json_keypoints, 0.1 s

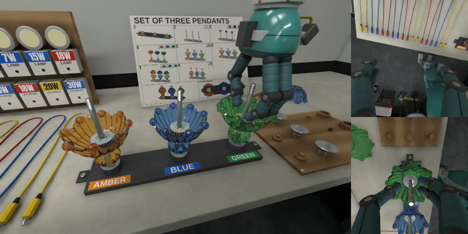R 384 -229 112, 0 0 -100, -100 3 0, 35, tips 0 -26 145, 12 26 146, -12 25 146. L 335 372 292, 0 0 -100, 7 -100 0, 126, tips 0 75 145, 12 -74 147, -12 -74 147. Base. Head -18 32. Camera 193 -27 241, 80 -26 -53, -31 -95 0
{"right": {"points": [384.8, -229.4, 232.5, 411.8, -229.7, 112.4, 357.1, -227.9, 112.5], "thumb": [0.0, -26.4, 145.4], "index": [11.5, 25.5, 146.3], "middle": [-11.5, 25.2, 146.5]}, "left": {"points": [335.6, 371.9, 412.1, 340.4, 298.9, 292.1, 330.2, 444.7, 292.0], "thumb": [0.0, 75.1, 145.4], "index": [11.5, -74.1, 146.5], "middle": [-11.5, -74.1, 146.5]}, "base": [0.0, 0.0, 0.000], "head": [-0.312, 0.563]}

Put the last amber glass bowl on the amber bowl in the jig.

{"right": {"points": [384.8, -229.4, 238.5, 416.9, -229.8, 118.4, 352.1, -227.8, 118.6], "thumb": [0.0, -34.4, 145.4], "index": [11.5, 33.0, 146.3], "middle": [-11.5, 33.2, 146.5]}, "base": [0.0, 0.1, 0.000]}
